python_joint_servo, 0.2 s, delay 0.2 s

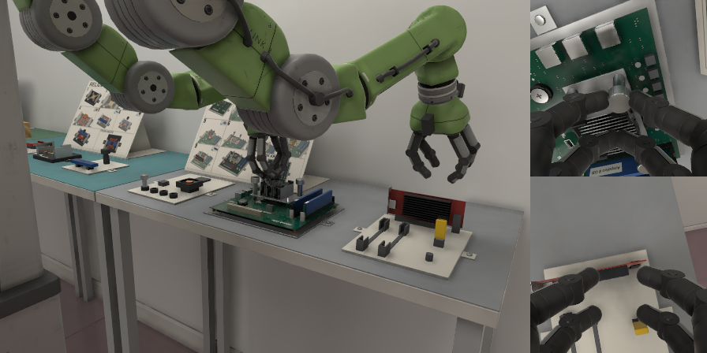R joints 18 -13 56 70 150 106 -131, 569 -336 1020, 42 -7 -90, -17 -99 0, 30, tips 18 -23 147, 18 23 147, -18 23 147, -18 -23 147. L joints -12 23 15 66 143 133 -55, 558 45 955, -7 -20 -98, 94 -35 0, 12, tips 20 14 145, 18 -14 146, -18 -5 145, -18 3 145. Torso joints 841. Base. Camera -232 -488 1192, 79 56 -25, 58 -82 1
right.servo_j([0.307, -0.228, 0.978, 1.214, 2.615, 1.848, -2.282])
right.gripper.move(0.030)
right.move_thumb(0.018, -0.023, 0.147)
right.move_index(0.018, 0.023, 0.147)
right.move_middle(-0.018, 0.023, 0.147)
right.move_ring(-0.018, -0.023, 0.147)
left.servo_j([-0.207, 0.400, 0.266, 1.153, 2.496, 2.328, -0.952])
left.gripper.move(0.012)
left.move_thumb(0.020, 0.014, 0.145)
left.move_index(0.018, -0.014, 0.146)
left.move_middle(-0.018, -0.005, 0.145)
left.move_ring(-0.018, 0.003, 0.145)
torso.move(0.841)
base.move(0.000, 0.000, 0.000)

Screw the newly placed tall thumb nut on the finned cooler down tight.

right.servo_j([0.309, -0.231, 0.979, 1.217, 2.616, 1.848, -2.283])
right.move_thumb(0.018, -0.023, 0.146)
right.move_index(0.018, 0.024, 0.147)
right.move_middle(-0.018, 0.024, 0.147)
right.move_ring(-0.018, -0.024, 0.147)
left.servo_j([-0.214, 0.409, 0.287, 1.111, 2.463, 2.368, -1.139])
left.gripper.move(0.000)
left.move_thumb(0.019, -0.025, 0.117)
left.move_index(0.018, 0.038, 0.099)
left.move_middle(-0.018, 0.044, 0.096)
left.move_ring(-0.018, -0.045, 0.095)
